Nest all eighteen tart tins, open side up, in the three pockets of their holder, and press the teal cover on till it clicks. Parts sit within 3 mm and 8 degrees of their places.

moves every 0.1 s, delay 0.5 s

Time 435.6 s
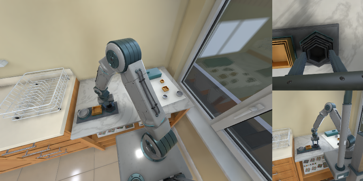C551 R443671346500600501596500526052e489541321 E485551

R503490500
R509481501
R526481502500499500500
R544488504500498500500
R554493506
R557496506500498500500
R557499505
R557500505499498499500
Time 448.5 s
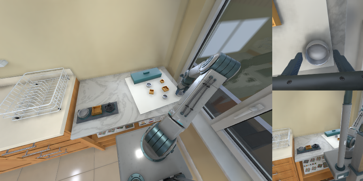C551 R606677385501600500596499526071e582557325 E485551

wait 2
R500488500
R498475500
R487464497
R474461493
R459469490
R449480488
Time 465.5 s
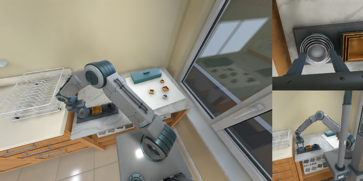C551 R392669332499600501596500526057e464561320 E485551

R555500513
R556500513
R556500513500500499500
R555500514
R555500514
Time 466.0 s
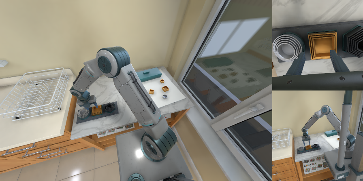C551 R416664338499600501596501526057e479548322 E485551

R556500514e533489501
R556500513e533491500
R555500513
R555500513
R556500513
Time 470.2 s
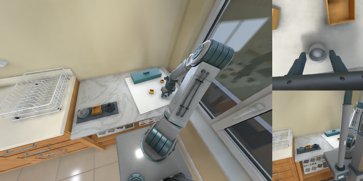C551 R568677375500600500596500527052e566545325 E485551

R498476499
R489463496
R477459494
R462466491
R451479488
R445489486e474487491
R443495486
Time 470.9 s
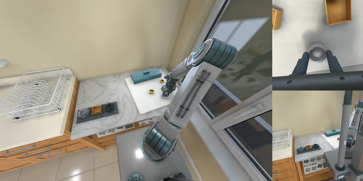C551 R568672375500600500596499527041e565543322 E485551

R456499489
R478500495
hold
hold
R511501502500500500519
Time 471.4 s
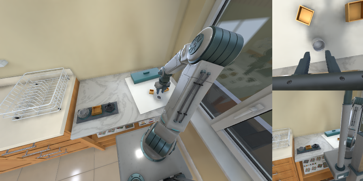C551 R548658370501600501596499526034e552532312 E485551

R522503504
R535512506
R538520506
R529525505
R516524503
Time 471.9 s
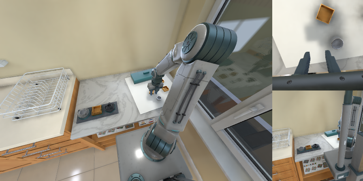C551 R536657367500600500596500526034e546530312 E485551

R506515501
R502505501
hold
hold
R500508500
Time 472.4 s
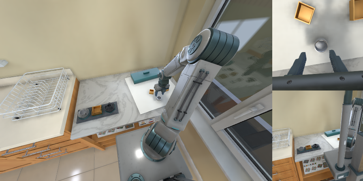C551 R551665370500600500596500526053e555535317 E485551

R501517500
R501521500500500501500
R501518501
R500511500
hold
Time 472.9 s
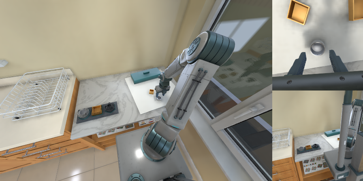C551 R553668370500600500596499526053e556537320 E485551

hold
hold
R500500500500500500481
hold
hold
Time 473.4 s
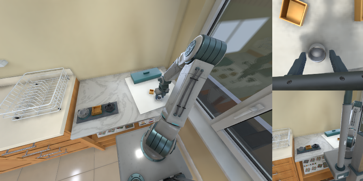C551 R553677370500600500596500526053e558542326 E485551

hold
hold
hold
R500489500
R498476499
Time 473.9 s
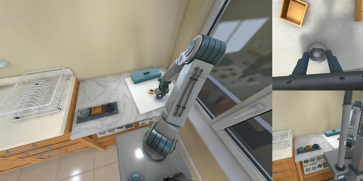C551 R553677370500600501596500526041e558542326 E485551

R490464497
R478460494
R464466491
R452478488e475485484
R446489488e475490492
R445495487e475493497
R444498486e476495500
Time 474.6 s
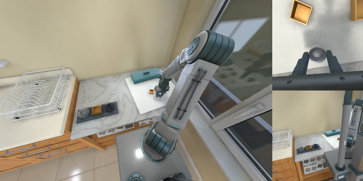C551 R550666370500600501596500526041e556537319 E485551

R444499487
R444500487
R444500487
R444500487
R444500487
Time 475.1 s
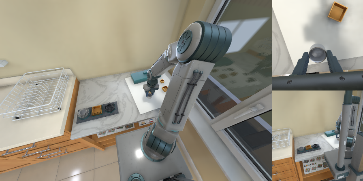C551 R525657364500600501596500526041e542529312 E485551

R444500487
R444500487
R444500487
R444500487e475508509
R444500486e475509509
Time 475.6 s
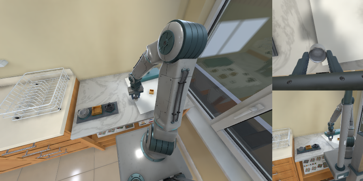C551 R495657357500600500596500526041e529528313 E485551

R444499487e472510508
R444499487e470510507
R444500487e469512507
R444500487e468513506
R444500486500500501500e468515505
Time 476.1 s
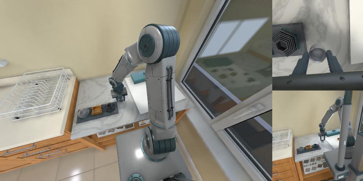C551 R466657350500600500596500526041e515531317 E485551

R444499486e467516504
R444499487e466518503
R444500487e465519501
R445501487e465522500
R446502487e465524499
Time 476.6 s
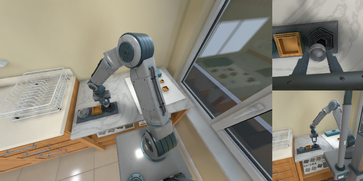C551 R437657343500600500596500526041e499537321 E485551

R448504488
R459508490
R472510493
R487507497
hold
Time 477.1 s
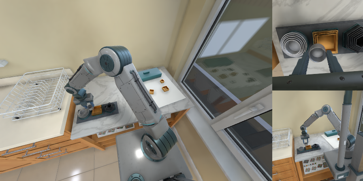C551 R407658336500600500596500527041e481547322 E485551

hold
hold
hold
R500500500
R500503500
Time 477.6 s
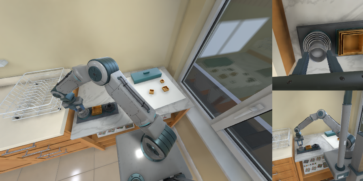C551 R392661332500600500596500527041e467558321 E485551

R499509500
R499514500
R500516500
R500516500
R500514500
R500510500
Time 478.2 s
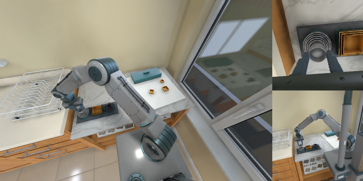C551 R392662332500600500596500527041e467558321 E485551

R501505500
hold
hold
hold
R500500500500500500510
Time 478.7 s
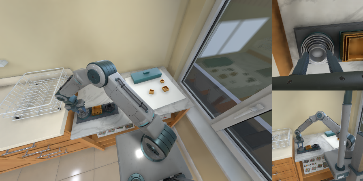C551 R391670332500600500596500527041e465562322 E485551

R500500500500500500508
hold
hold
hold
hold
R503490501500500500515
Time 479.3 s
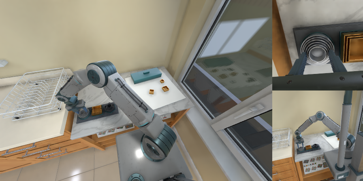C551 R391671332500600500596500527051e464562322 E485551

R509481503
R525480509
R541487515500499500500e532476508
R551493519e537476510
R554497520500499500500
R554499520
R554500520
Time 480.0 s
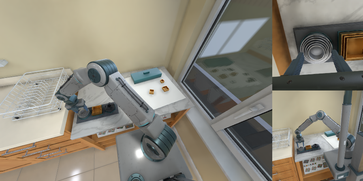C551 R393667333500600500596500527064e466560322 E485551

R554500521500499499500
R554500520
R554500520e535488505
R554500520
R554500521500499500500
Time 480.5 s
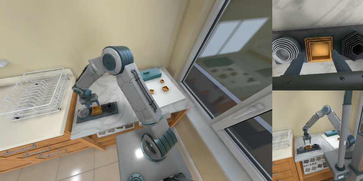C551 R418663342499600500596501528064e484547326 E485551

R554500520
R554500520500499499500
R554500520
R554500520
R554500520499499500500
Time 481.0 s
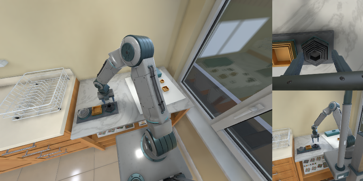C551 R446664352499600500596500529064e502540327 E485551

R554500520e534500501
R554500521e533501501
R554500520e531501500
R554500520500499499500e529501500
R554500520e529503500
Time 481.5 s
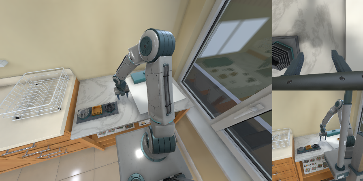C551 R474663363500600501595500530064e518536327 E485551

R554500520e529504499
R554500520e529505499
R554500520500499500500e529507500
R553500521e528508500
R553499520e528509500
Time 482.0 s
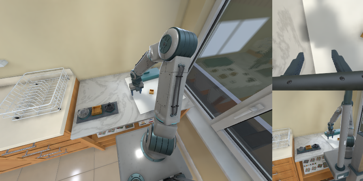C551 R503663374499600500595501532064e535537327 E485551

R553500520500499499500e527510501
R554500520e527512501
R554501520
R554502520
R552507519501499500500
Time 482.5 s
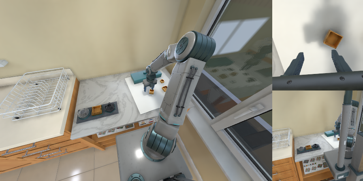C551 R531663384499600500594501533064e550540327 E485551

R549512518
R536517513
R521518508
R508512504
hold
